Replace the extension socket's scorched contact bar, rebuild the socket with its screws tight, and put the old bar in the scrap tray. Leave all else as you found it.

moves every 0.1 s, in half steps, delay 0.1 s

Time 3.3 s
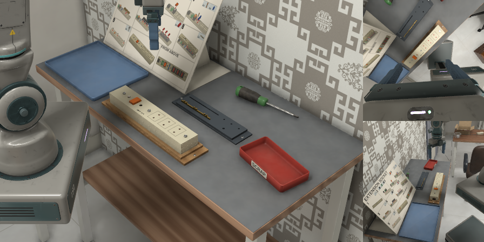C537 R485663562500600500499500400110e423569509

hold
hold
hold
hold
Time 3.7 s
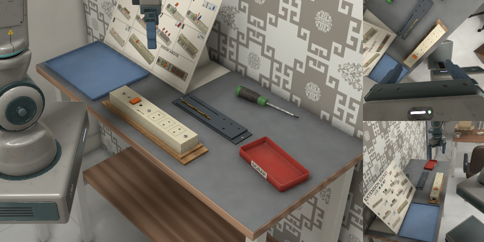C537 R485663563500600500499500400110e423569509

R504506499500486500460 B500500500
R513514498500472500460
R520524498500452500460
R527530496500436500470
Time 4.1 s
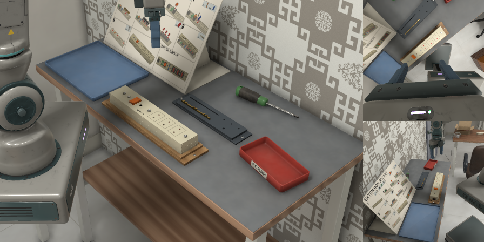C537 R486665563500600500513500401069e424570510

R531538495500422500500
R535540495500416500500
R535542495500414500500
R535540495502412499500
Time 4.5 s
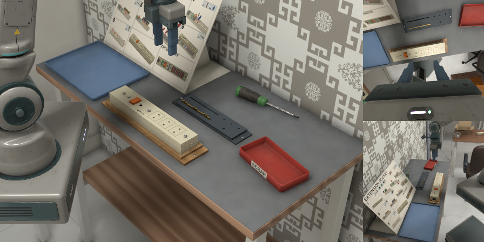C537 R493673561500600500564500423050e431571513

R535542495502412499500
R535542495500412500500
R535542495500412500500
R535540495500412500500
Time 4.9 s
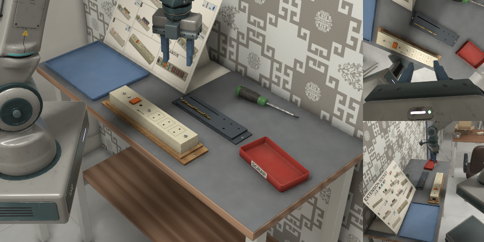C537 R500682560500600500597500476050e440574515

R535540495500412500500
R535542495499412498500
R535542495502412499500
R534540496502416499500
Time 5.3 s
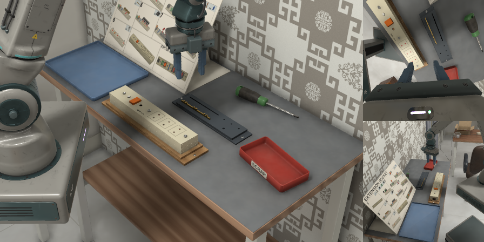C537 R508692559500600500589500546050e453579515

R531534495500428500500
R524528495500442500500
R513518498500466500500
R504508499
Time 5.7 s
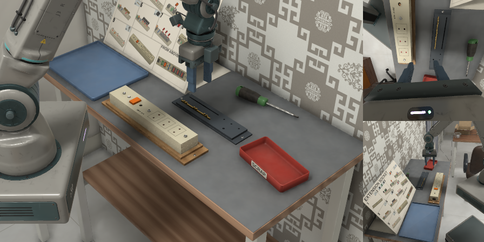C537 R513698558499600500564500577050e460583514

R498502501
hold
hold
hold
R512500514
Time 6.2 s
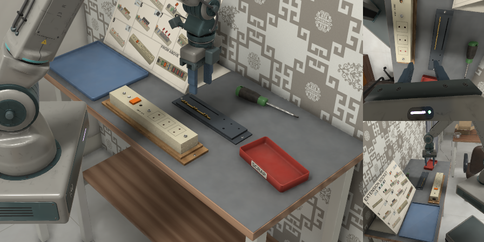C537 R513699558500600500562500578050e461583514

R526500533
R544500555500498500500
R555500571
R563500583
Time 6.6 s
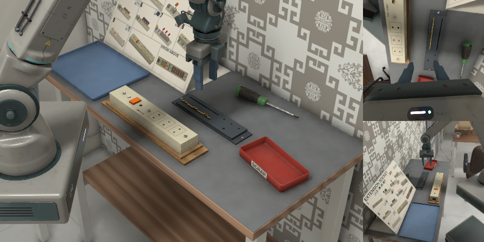C537 R518698564500600500562500579050e465587517

R567500585
R568500586
R567500585502498499500
R566510583
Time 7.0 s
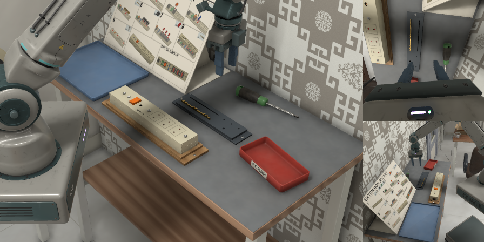C537 R532699581499600500561501579050e476599527

R562526577
R546558558
R528582536
R513580515
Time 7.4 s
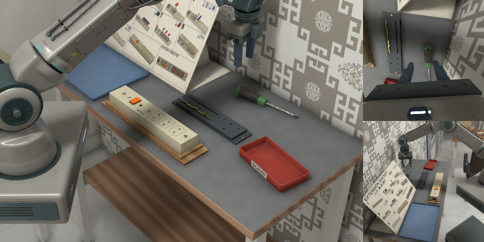C537 R545707597499600500561501579050e486620541

R505564504
R500538500
R500520500
hold
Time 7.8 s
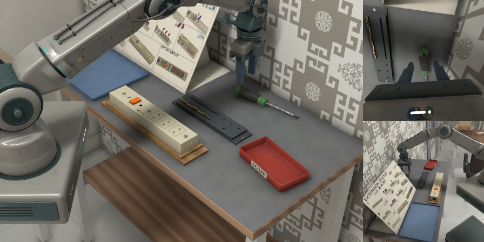C537 R546718598500600500561500579050e488625542

hold
hold
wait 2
R500514500
R500530500
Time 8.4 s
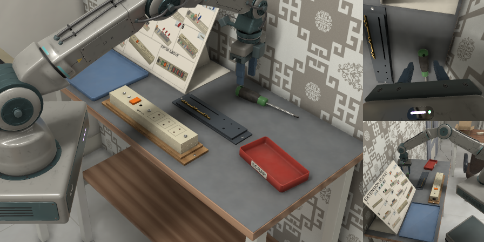C537 R547719598500600500561500579050e488625542

R500546500
R502552499
R502548499
R502538499
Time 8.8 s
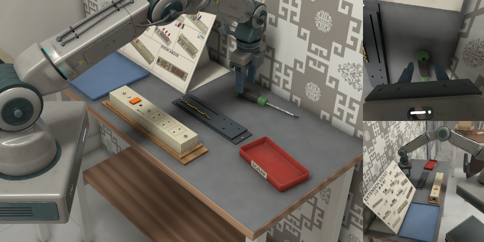C537 R547729598500600500561500579050e490631543

R500526500
R500516500
R500508500
hold
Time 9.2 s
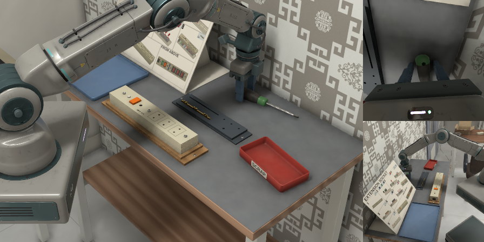C537 R547734598500600500561500579050e491633544

hold
hold
R500500500500500500460
R500500500500500500460
R500500500500500500460
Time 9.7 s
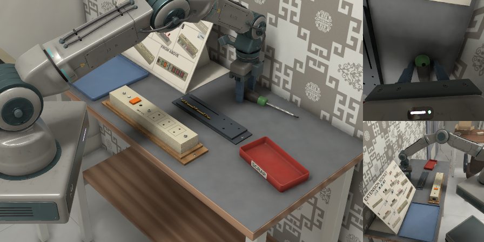C537 R547734598500600500561500579035e491633544

R500498500500500500490
R500488500500500500490
R502470499500502500490
R502452496502510503500
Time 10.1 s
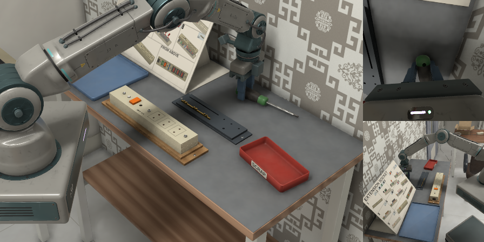C537 R547733599500600500561500579032e491633544

R505442494507524507500
R510444490513540511500
R515450487516552516500
R518458487519558516500
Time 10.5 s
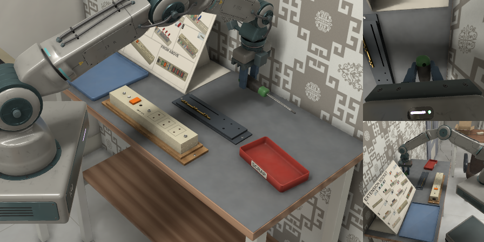C537 R548722597495600507576499565032e491628540

R519464489522560514500
R519466489523562511500
R521464488523562508500
R524466488525560504500
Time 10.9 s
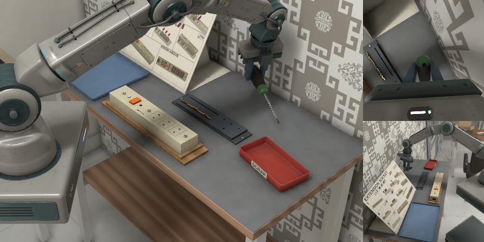C537 R552714595493596526597500525032e492623531

R525466487526560501500
R527466486524560500500
R527464486525562497500
R528464485524562493500
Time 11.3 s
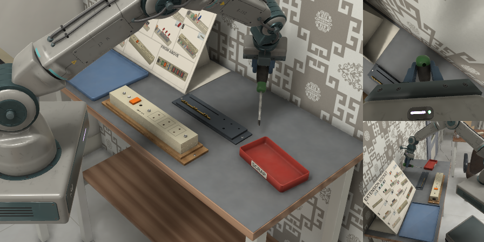C537 R559706591511589545597500476032e489611520

R528464485523560491500
R530466484522560489500
R531470481521560488500
R524486483515550487500
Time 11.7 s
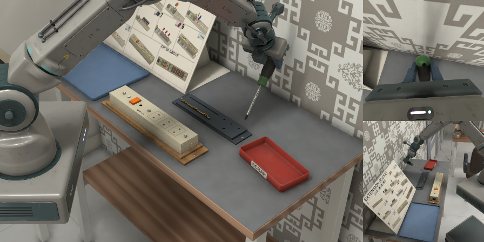C537 R565699588539579547577500436032e482602518

R516510488510532490500
R509528496504518495500
R505534497
R500524500
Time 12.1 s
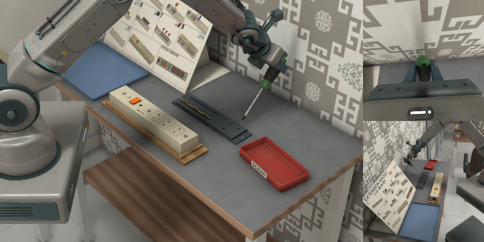C537 R567702586550575543566500424032e481602520

R499512498
hold
hold
hold
R495500496500500500507
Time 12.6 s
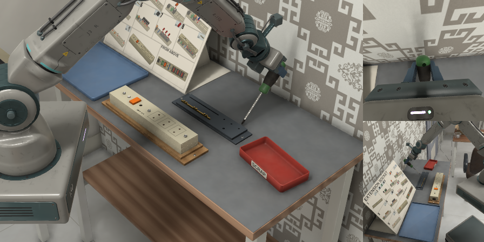C537 R567705586550575543566500425032e483603521

R490498490501500502500
R485490486495500506500
R480482482489500513500
R477478482484500516507
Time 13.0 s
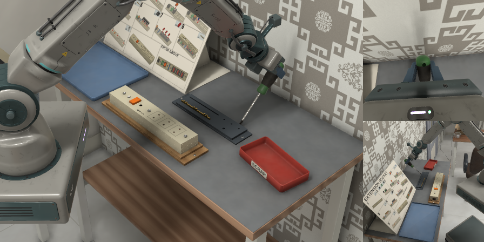C537 R565704584549576543566500424032e481602520

R477480477484500519500
R477480477484500519500e465482537
R477480477483500517500
R474482477483500517500
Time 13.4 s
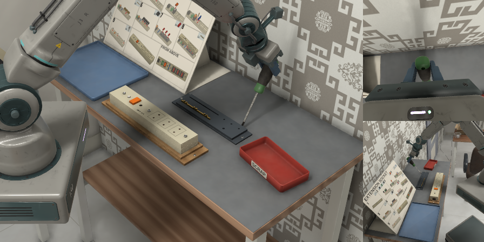C537 R560700580538587533566500425032e473596529

R473484475484500516500
R474486474484500516500
R472488474486500518500
R472490474484500519500
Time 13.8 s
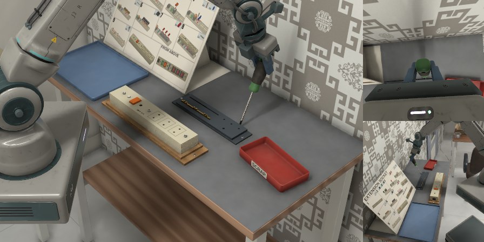C537 R555696575528593525566500425032e470595531

R472492474484500519500
R472492474484500516500
R472494474484500516500
R470496472484500516500
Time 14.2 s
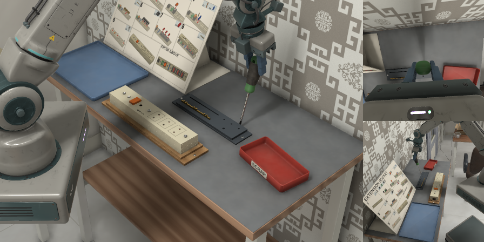C537 R548694570515598513566500425032e467593533

R472498474484500519500
R470500472484500519500
R473502475484500516500
R481502484490500510500
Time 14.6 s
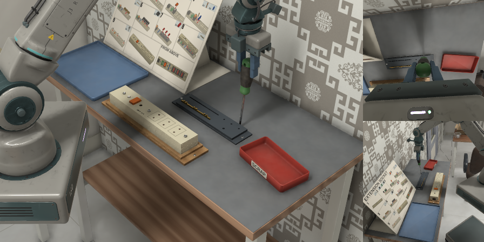C537 R543693565504600504566500424032e467594534

hold
hold
hold
R500500500500500500490
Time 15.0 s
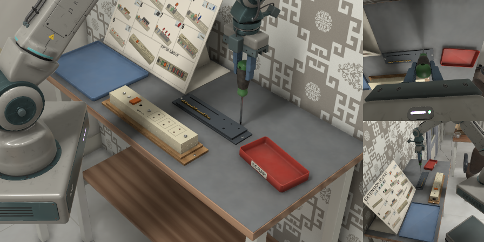C537 R541693563500600500566500424031e467594534

hold
hold
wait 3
R499488498
R499478498
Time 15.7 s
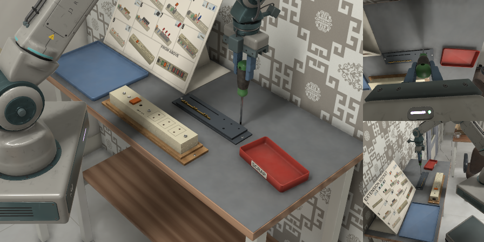C537 R541693563500600500566500424030e467594534

R500470500
R500464500
R498442501500502500500
R488424501500508500500
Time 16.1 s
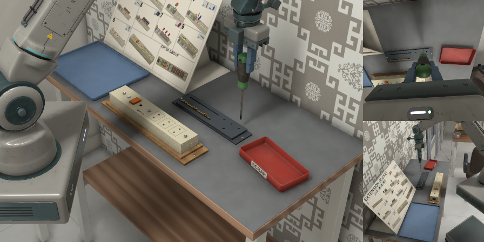C537 R541685563500600500565500424030e464591533

R458428510500528500500
R426446520500550500500
R404470527501568502500
R395490528500576503500
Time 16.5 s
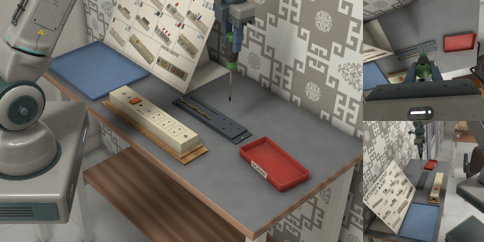C537 R528673567501600500538500407030e452583532

R393502529498578501500
R392502530498578501500e426472499
R390500529500578500500
R392500527501580502500
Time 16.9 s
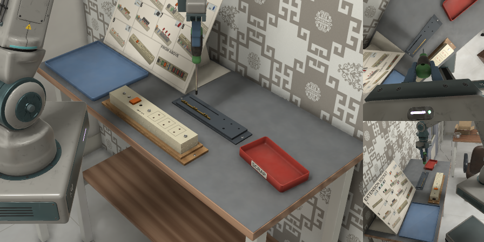C537 R505673574500600500483500402030e437577531

R393502529501580502500
R393502529498578501500
R392500530498578501500
R393500529498580501500
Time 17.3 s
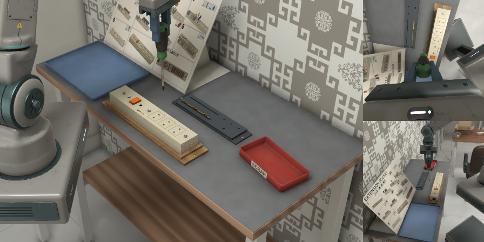C537 R486674580500600500438500422030e428574528

R398500526500578500500
R405502525500570500500
R425504522501554502500
R450508513501538502500
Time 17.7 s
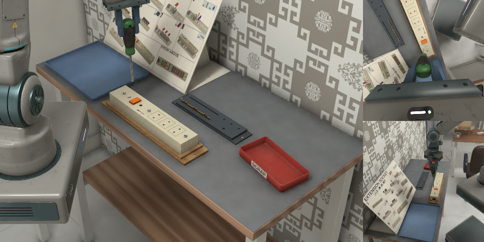C537 R465674586501600500407500463030e420572524

R475512506500522500500
R490514503
R498510501
hold
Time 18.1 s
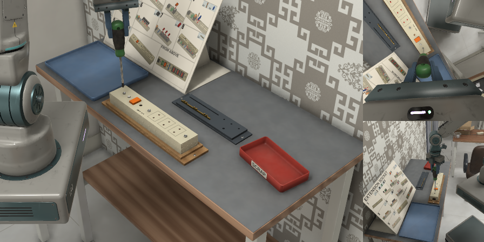C537 R460677588500600500403500476030e419572524

hold
hold
R501508502
R504518502
